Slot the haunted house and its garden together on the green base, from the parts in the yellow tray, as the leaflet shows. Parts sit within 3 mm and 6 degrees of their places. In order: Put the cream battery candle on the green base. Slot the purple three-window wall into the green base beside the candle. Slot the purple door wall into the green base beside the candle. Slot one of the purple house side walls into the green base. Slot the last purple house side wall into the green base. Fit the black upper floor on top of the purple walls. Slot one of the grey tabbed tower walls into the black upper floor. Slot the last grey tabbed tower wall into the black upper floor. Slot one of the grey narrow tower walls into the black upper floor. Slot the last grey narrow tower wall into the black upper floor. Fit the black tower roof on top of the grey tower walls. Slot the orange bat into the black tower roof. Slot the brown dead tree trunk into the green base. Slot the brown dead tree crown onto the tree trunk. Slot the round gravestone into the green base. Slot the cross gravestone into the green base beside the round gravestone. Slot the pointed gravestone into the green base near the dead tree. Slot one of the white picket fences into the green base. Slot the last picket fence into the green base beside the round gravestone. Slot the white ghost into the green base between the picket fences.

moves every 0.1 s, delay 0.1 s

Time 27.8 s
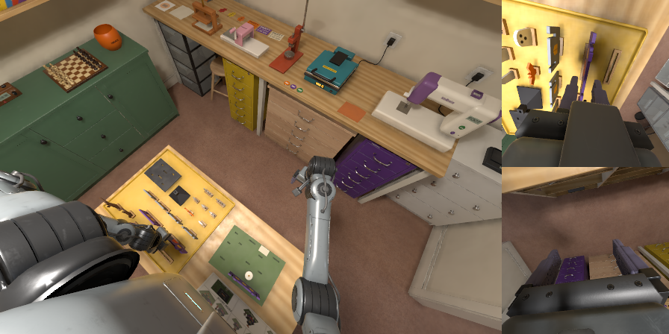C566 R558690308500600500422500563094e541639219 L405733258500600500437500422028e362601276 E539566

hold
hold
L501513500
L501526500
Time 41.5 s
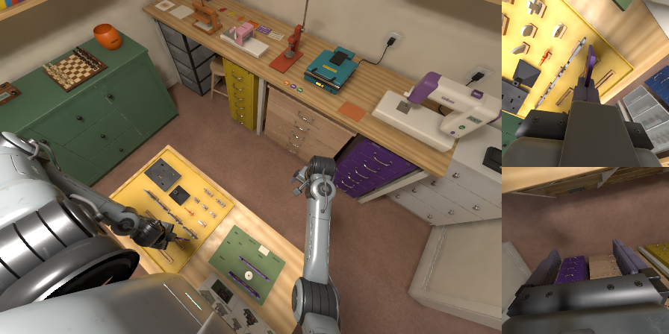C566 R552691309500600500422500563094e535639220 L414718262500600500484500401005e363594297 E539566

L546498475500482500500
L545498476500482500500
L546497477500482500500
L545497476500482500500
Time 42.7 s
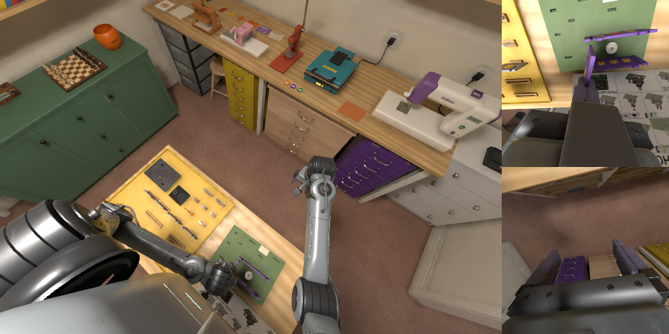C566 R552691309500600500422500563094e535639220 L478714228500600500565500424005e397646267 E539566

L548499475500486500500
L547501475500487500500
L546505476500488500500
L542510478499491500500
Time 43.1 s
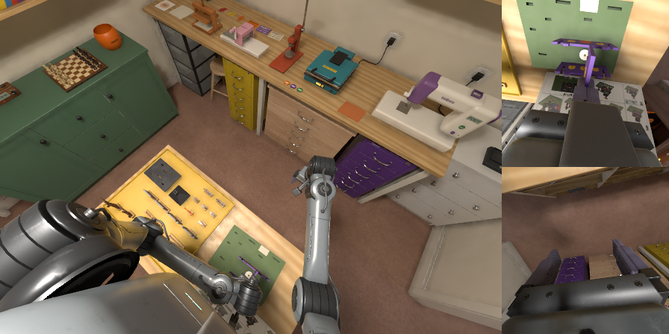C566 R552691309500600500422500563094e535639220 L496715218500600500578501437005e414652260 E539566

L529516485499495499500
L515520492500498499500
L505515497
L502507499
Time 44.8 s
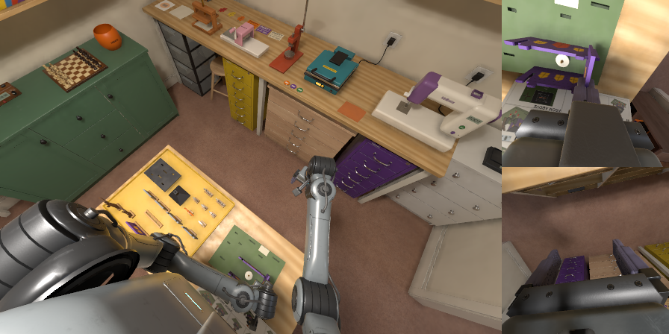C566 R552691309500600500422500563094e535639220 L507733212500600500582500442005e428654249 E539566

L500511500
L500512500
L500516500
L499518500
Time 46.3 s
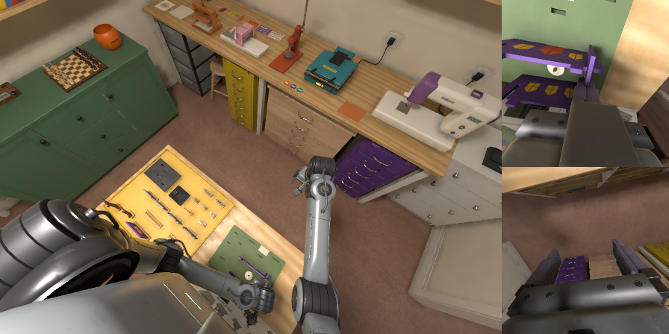C566 R552691309500600500422500563094e535640220 L507746212500600500582500442017e431654245 E539566

hold
L501492500500500500510
L500478501
L492468504
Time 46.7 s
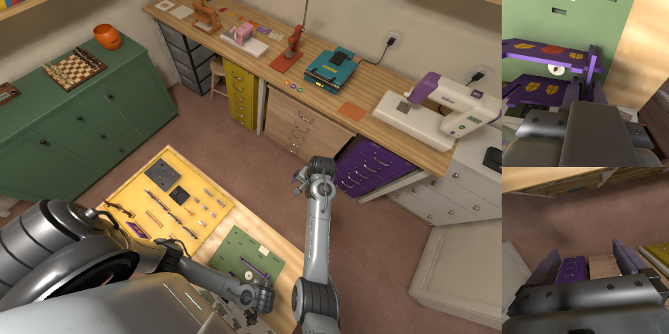C566 R552691309500600500422500563094e535639220 L507745212500600500582500442028e431654245 E539566

L478465508500502500500
L464470513500506500500
L454481518500509501500
L449491519501512501500
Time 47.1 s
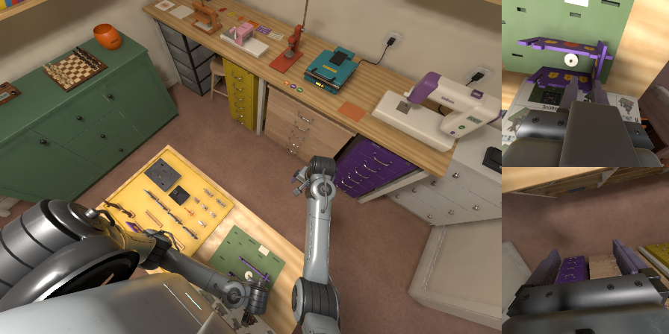C566 R552691309500600500422500563094e535639220 L499731216501600499579499439028e419654253 E539566

L447496519501514500500
L447499521500515500500e457481531
L447501520500516501500
L449502520500516500500
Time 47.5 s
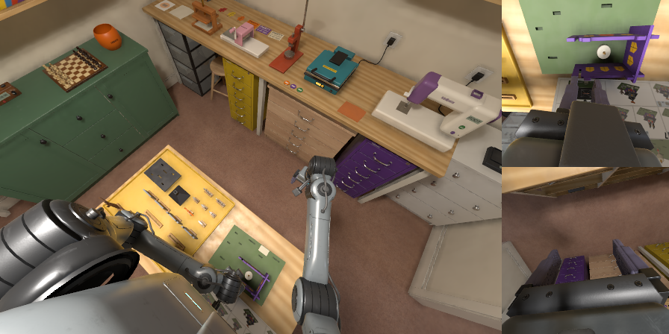C566 R552691309500600500422500563094e535639220 L473728226500600500563500423028e396645270 E539566

L449502520500517500500
L448502520500518501500
L449502520500518500500
L449502519500518500500
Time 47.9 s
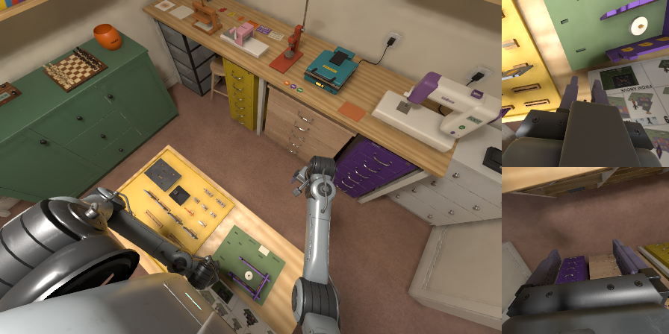C566 R552691309500600500422500563094e535639220 L451729234500600500541500409028e384633284 E539566

L448502520500518500500
L449503519500519500500
L450502519500519500500
L449502519500519501500
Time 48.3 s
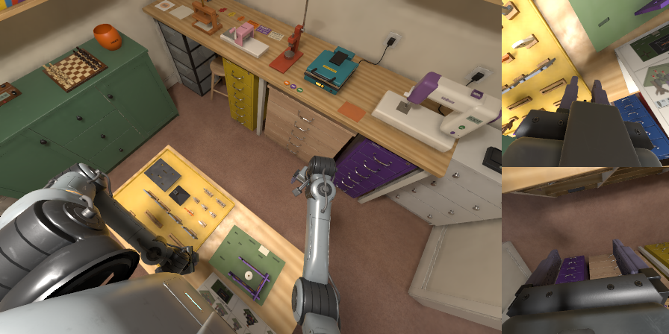C566 R552691309500600500422500563094e535639220 L428730243500600500513500401028e376619294 E539566

L449502520500519501500
L449502520500518500500
L449502520500518500500e489473509
L448502519500518500500e491475508
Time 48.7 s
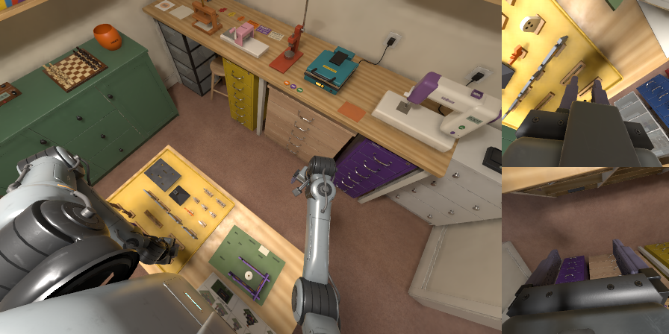C566 R552691309500600500422500563094e535639220 L409731251500600500488500401028e371609298 E539566

L449502520500517500500
L448502520500516500500
L448502520500516500500
L449503520500515500500
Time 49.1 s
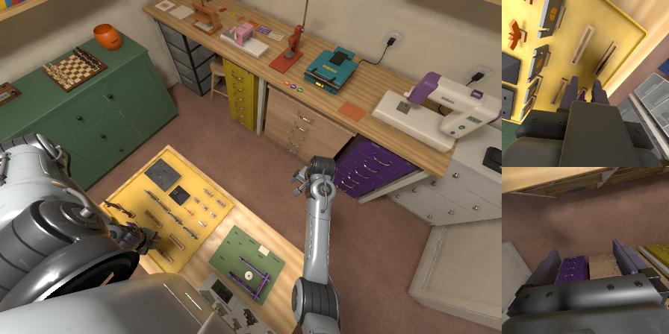C566 R552691309500600500422500563094e535639220 L386732260500600500462500407028e367599300 E539566

L449504519500514500500
L450507519500512500500
L452511519500511500500
L461514515500508500500
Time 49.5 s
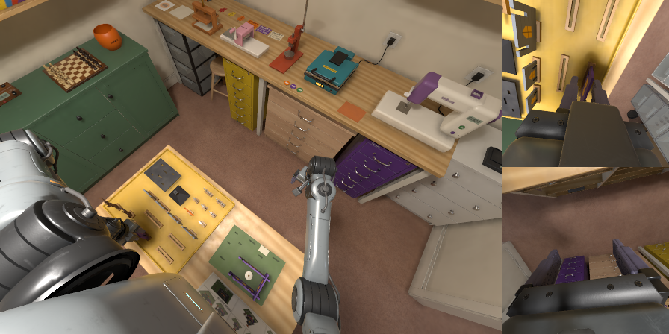C566 R552691309500600500422500563094e535639220 L360735270500600500442500419028e365596299 E539566

L474516509
L487514504
L496507502
hold
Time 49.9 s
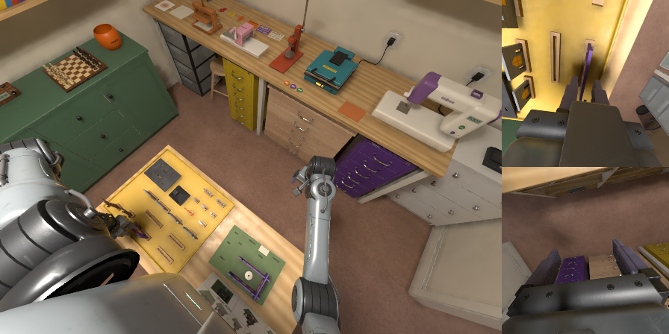C566 R552691309500600500422500563094e535639220 L351741273501600500437500422028e366601297 E539566

hold
hold
L500510500
L500519500500501500500
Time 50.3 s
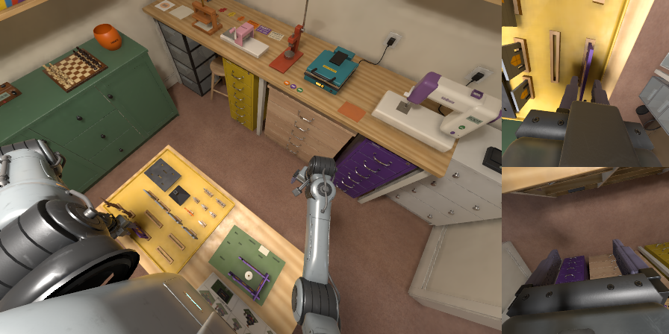C566 R552691309500600500422500563094e535639220 L350741273500600500438500422028e366602297 E539566

L502521499500501500500e508521495
L500516500e508517497
L500509501e504509498
hold
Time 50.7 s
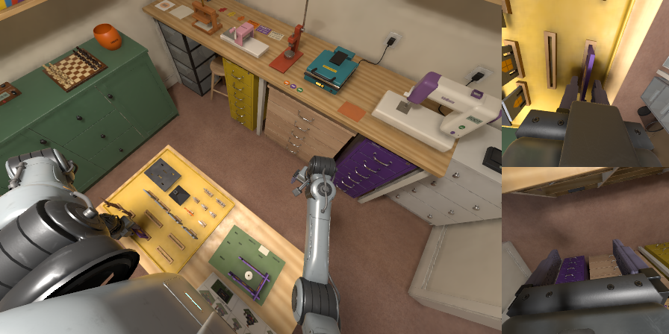C566 R552691309500600500422500563094e535639220 L351749274500600500437500422028e369609295 E539566

hold
L500500500500500500472
hold
hold
hold
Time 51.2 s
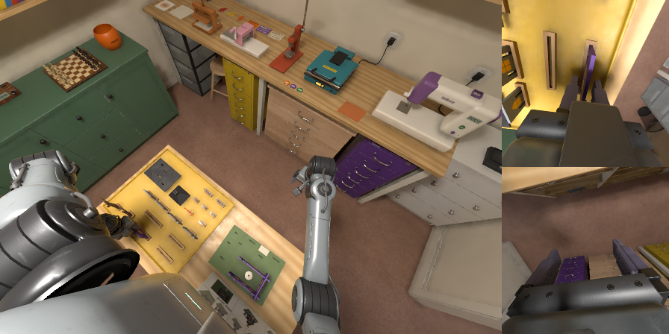C566 R552691309500600500422500563094e535639220 L351749273500600500437500422022e369609295 E539566

hold
hold
hold
hold
L500487500
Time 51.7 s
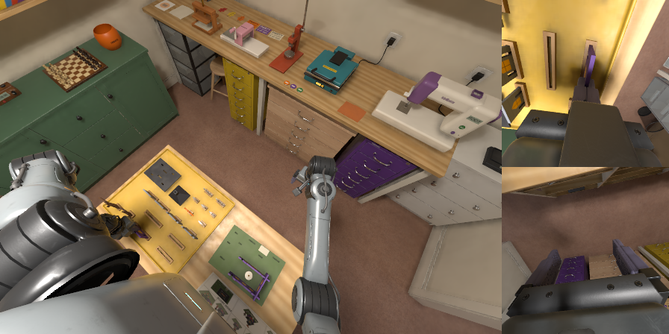C566 R552691309500600500422500563094e535639220 L351749273500600500437500422005e369609295 E539566

L501473499
L506462498
L515458496500498500500
L529463491500494500500
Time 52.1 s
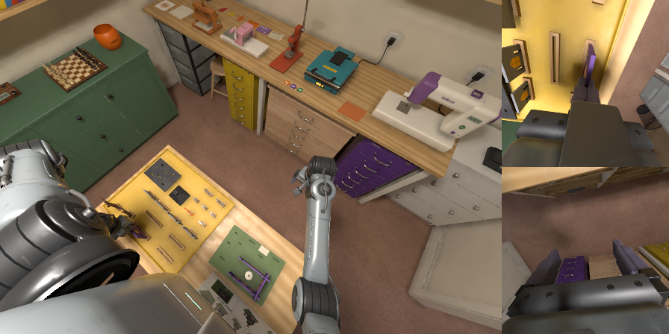C566 R552691309500600500422500563094e535639220 L353736272500600500437500422005e365594300 E539566

L542472486500489499500
L550482484500486499500
L552487484500484500500
L551491484500482500500
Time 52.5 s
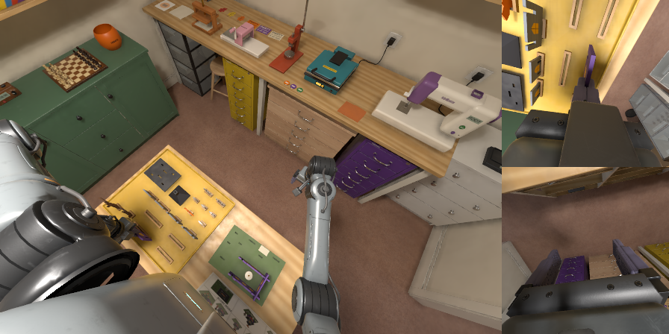C566 R552691309500600500422500563094e535639220 L368726267500600500449500414005e364588301 E539566

L549493484500481500500
L548494484500481500500
L546495485500481499500
L545496486500481499500
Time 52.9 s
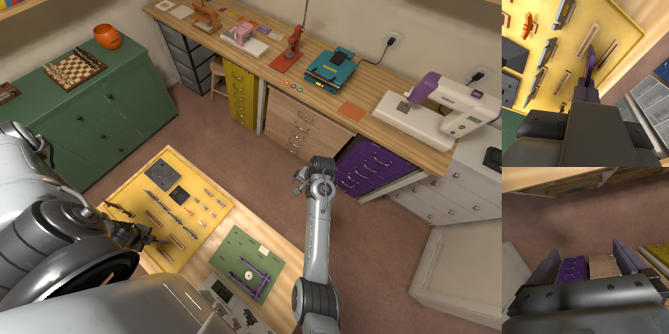C566 R552691309500600500422500563094e535639220 L390722260499600500475500403005e365591301 E539566

L543496486499482500500e510520501
L543495486500481500500e511522501
L542495487500481500500
L541496486500481500500
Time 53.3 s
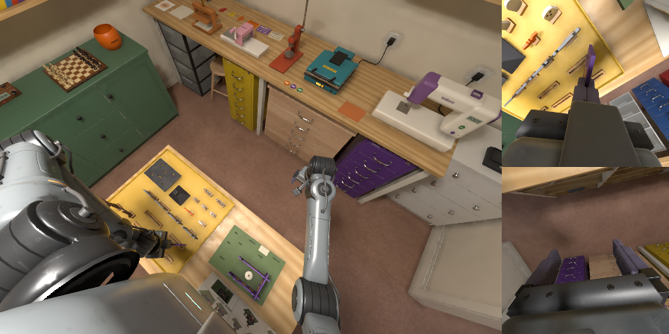C566 R552691309500600500422500563094e535639220 L409720254500600500504500400005e369600301 E539566

L542496487500481500500
L543495486500481500500
L543495486500482500500
L543496486500482500500
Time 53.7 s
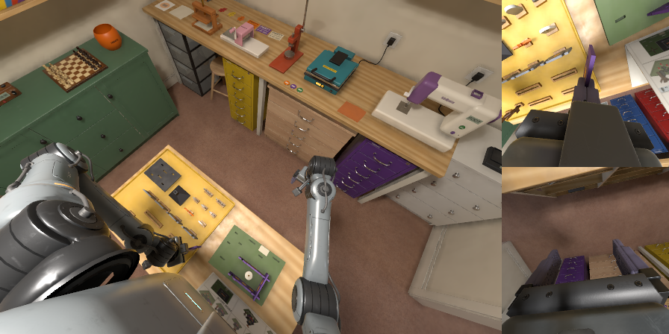C566 R552691309500600500422500563094e535639220 L428718248500600500533500406005e374612299 E539566

L545495485499481500500
L547495484499481500500
L549496484500481500500
L550497483501481500500
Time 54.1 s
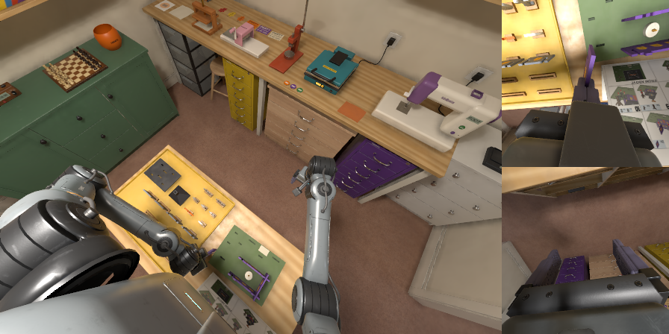C566 R552691309500600500422500563094e535639220 L451716241500600499561500421005e380631282 E539566

L552498484500482500500
L552501485500485500500
L548506485500487500500
L535514490501492499500
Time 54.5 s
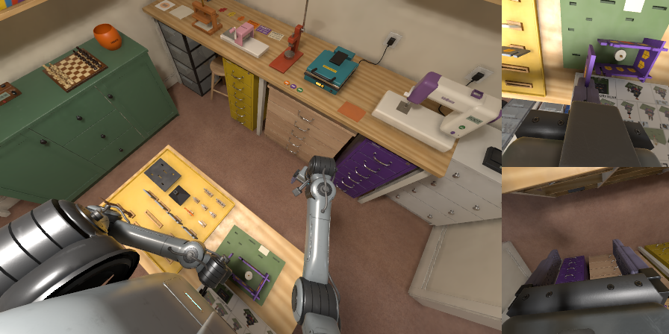C566 R552691309500600500422500563094e535639220 L473716233499600499579500439005e393645264 E539566

L519519495
L506515499
L501508499
hold
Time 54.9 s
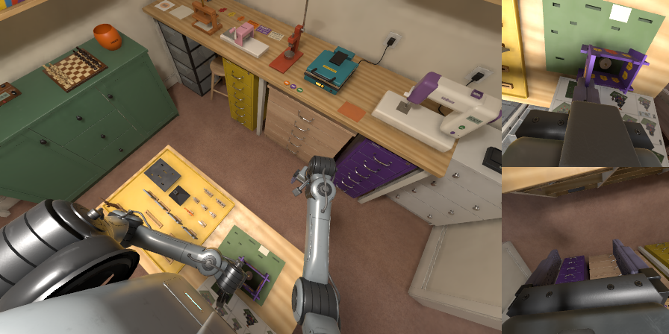C566 R552691309500600500422500563094e535639220 L480722231500600500582500443005e400648265 E539566

hold
hold
L500502501
L500504501
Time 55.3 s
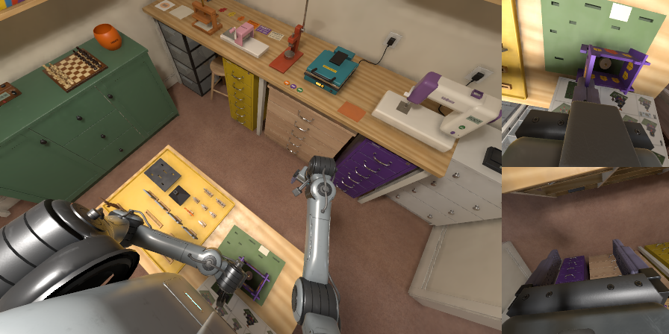C566 R552691309500600500422500563094e535639220 L480723231500600500582500442005e400648265 E539566

L500507501
L500510500
L500514500
L500518500
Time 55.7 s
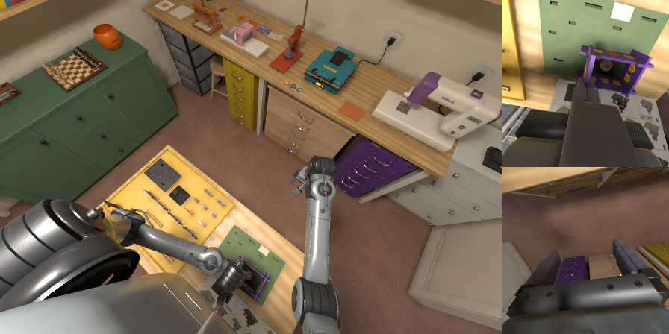C566 R552691309500600500422500563094e535639220 L480728231500600500582500442005e401648266 E539566

L500519500
L500518500
L500515500
L500512500
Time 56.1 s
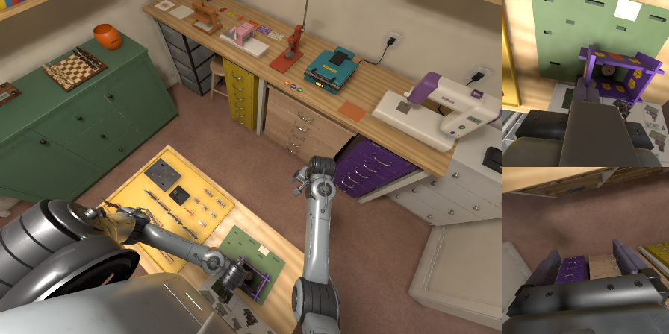C566 R552691309500600500422500563094e535639220 L480735231500600500582500442005e404649267 E539566

L500513500e507501504
L500516500
L500517500
L500516500
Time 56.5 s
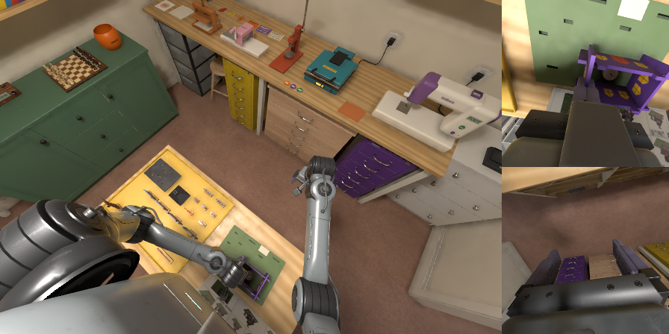C566 R552691309500600500422500563094e535639220 L480742231500600500582500442005e407649269 E539566

L500512500
L500508500
hold
L500501500
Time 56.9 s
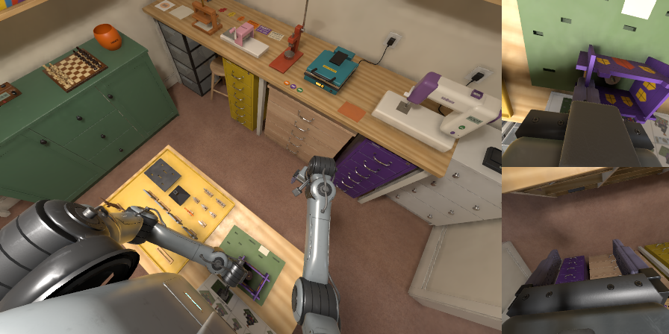C566 R552691309500600500422500563094e535639220 L480746231500600500582500442005e409650268 E539566

hold
hold
L500501500500500500513
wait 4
L500500500
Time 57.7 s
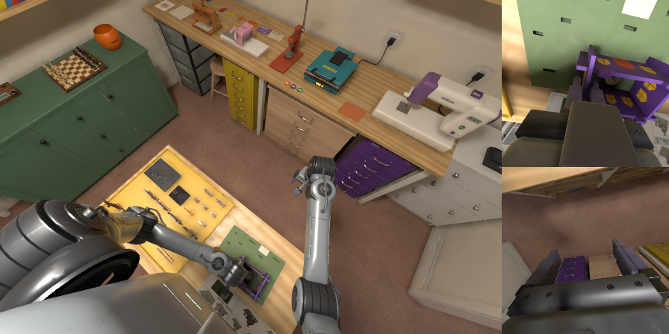C566 R552691309500600500422500563094e535639220 L480747231500600500582500442018e409650268 E539566

L500491501
L500478501
L500470510
L500469528
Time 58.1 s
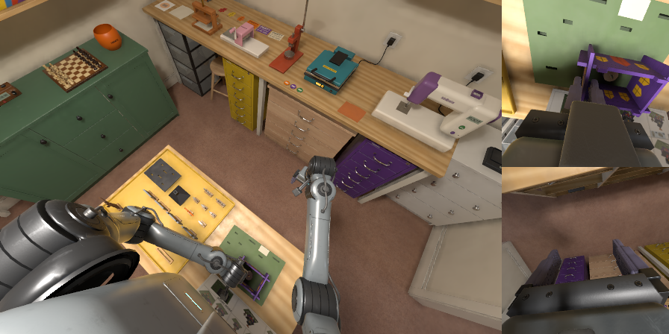C566 R552691309500600500422500563094e535639220 L480738233500600500582500442018e405649268 E539566

L500474539
L500482537
L500489525
L501495512
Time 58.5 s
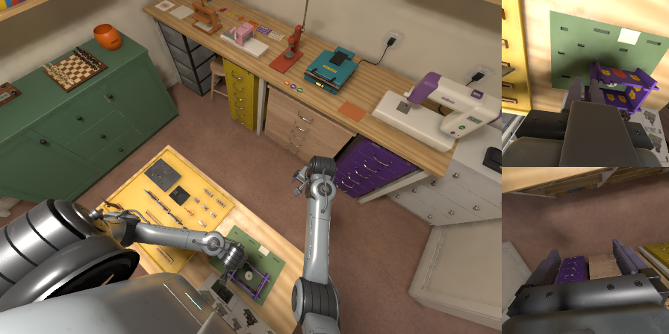C566 R552691309500600500422500563094e535639220 L481730246500600500582500442018e398647264 E539566

L500499503
hold
hold
hold
hold
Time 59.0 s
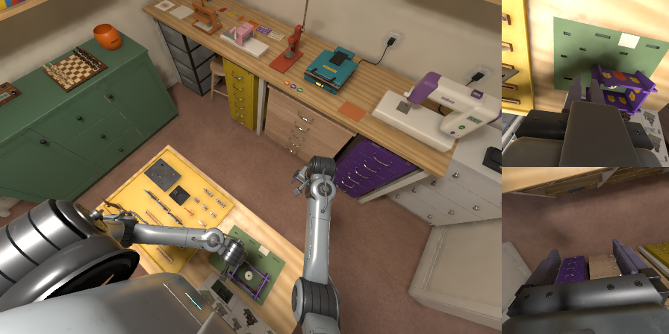C566 R552691309500600500422500563094e535639220 L481729248500600500582500442018e397647263 E539566

B500504500
B499510500
B499517500
B500524500
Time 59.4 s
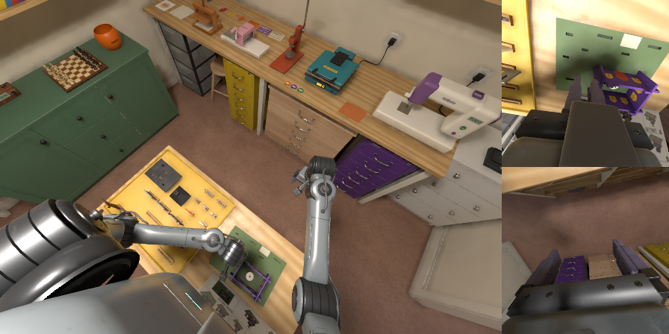C566 R552691310500600500422500563094e535639220 L480729248500600500582500442018e397647263 E539566

B500531500
B500537500
B500543500
B500549501
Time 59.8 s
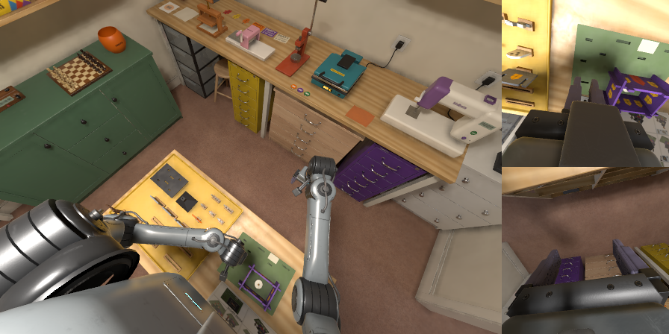C565 R552692312500600500423500564094e533641224 L479731252500600500581500441018e396648268 E539566

B499554501
B499558500
B499561500
B500565500
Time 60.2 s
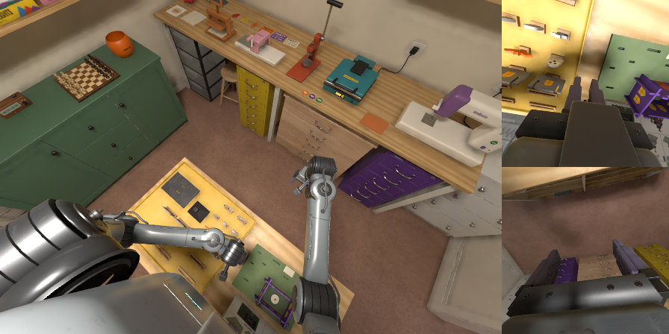C566 R550688315500600500422500562094e533636226 L479726253500600500582500443018e396644267 E539566

B500568501
B499570501
B499570500
B499570500
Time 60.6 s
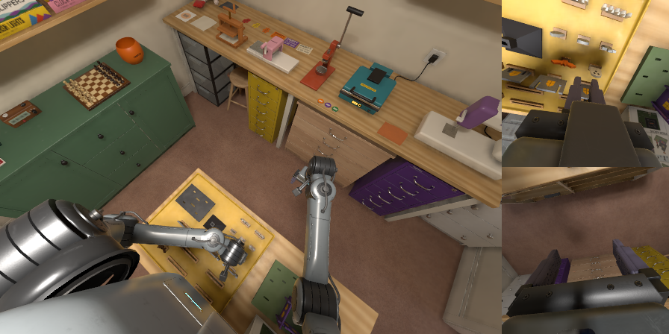C566 R550690316500600500422500562094e533638227 L479728254500600500582500443018e395646269 E539566

L501500500 B499571500
B500570501
B500569501
B499566500
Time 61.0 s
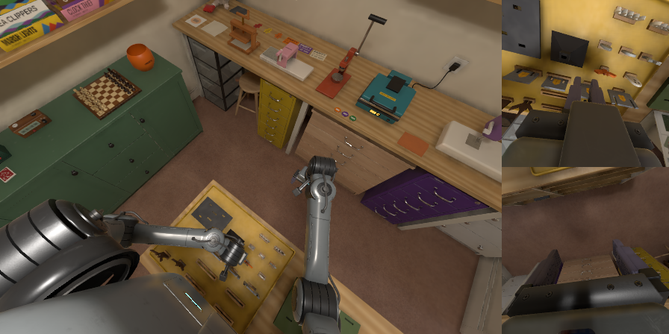C566 R552688313500600500422500562094e538637221 L481727251500600500582500443018e401644262 E539566

B499563500
B499559500
B500556500
B500551500
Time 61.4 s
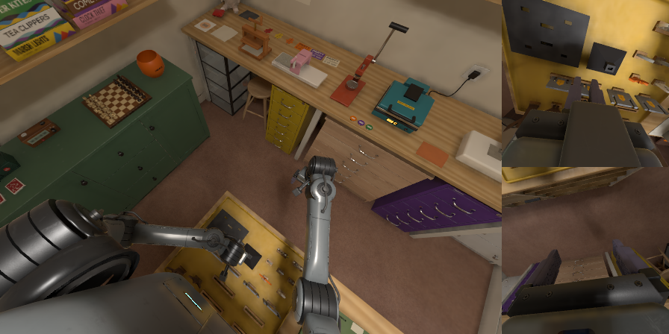C566 R549688316500600500421500562094e533637227 L478727254500600500582500443018e395644268 E539566

B500545501
B499539501
B499533500
B500527500
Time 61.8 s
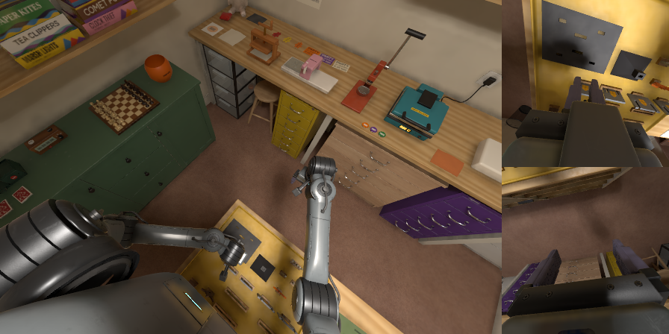C566 R554690310500600500422500562094e539639220 L483728248500600500582500443018e401646261 E539566

B500521500
B500514500
hold
hold
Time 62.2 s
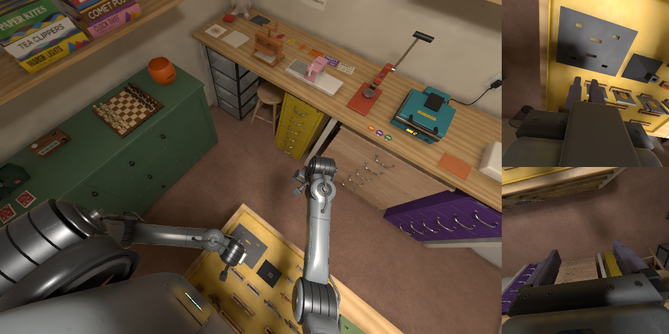C566 R554688310500600500422500563094e537637220 L482726248500600500582500443018e399644263 E539566

hold
hold
hold
hold
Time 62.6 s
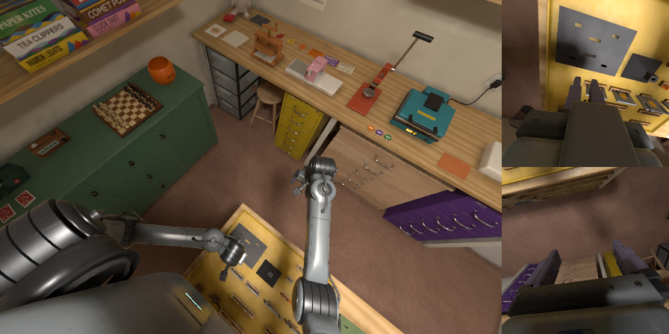C566 R554688309500600500422500563094e537637220 L482726248500600500582500443018e399644263 E539566

hold
B500506500
B500519500
B500531500
B500533500
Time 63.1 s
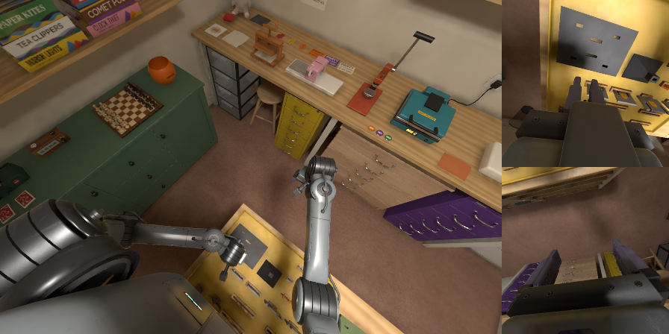C566 R555689312500600500422500563094e537638224 L483728251500600500582500443018e399645266 E539566

B500523500
hold
hold
hold
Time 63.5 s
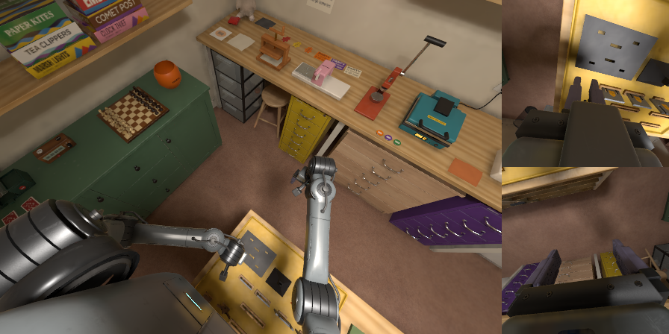C565 R556686309500600500422500562094e539634220 L484724248500600500582500443018e401642262 E539566

hold
hold
hold
hold
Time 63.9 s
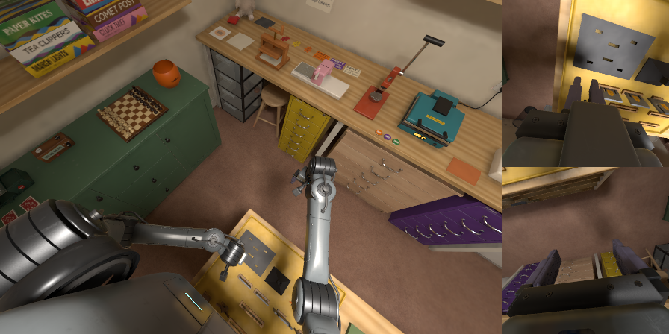C565 R556686309500600500422500562094e539634220 L485724247500600500582500443018e401642262 E539566

hold
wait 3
Re503497503
R499501499500499500500 L501502498
R496505495500496500500 L503509491500501500500
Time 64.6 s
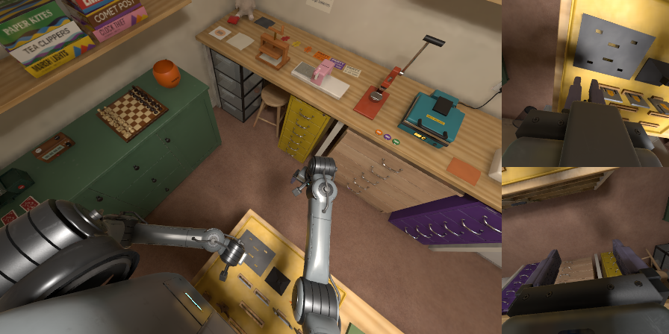C565 R556686309500600500422500562094e539634221 L485724247500600500582500443018e402642262 E539566

R493509491500494500500 L503514485
R495507493500495500500e500502498 L502510489500501500500
Re502498504
R500500501500499501500 L501502499500500500540
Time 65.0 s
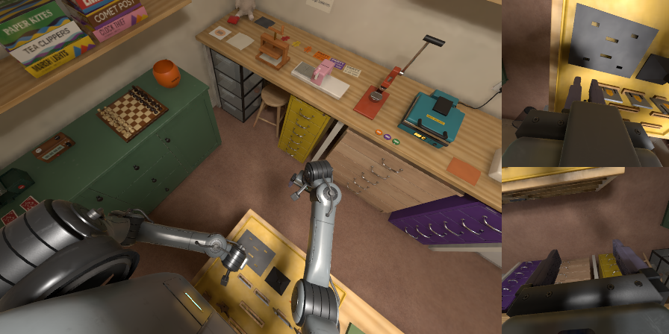C565 R554689306501600500418501557094e539635219 L486729243500600500581500442018e405643265 E539566

R496505496500493501500 L503513487500502500540
R492510491500486500500 L506527474500504500540
R491512488500483500500 L507534471500504500540
R491511489500482500500 L507534475500503500540
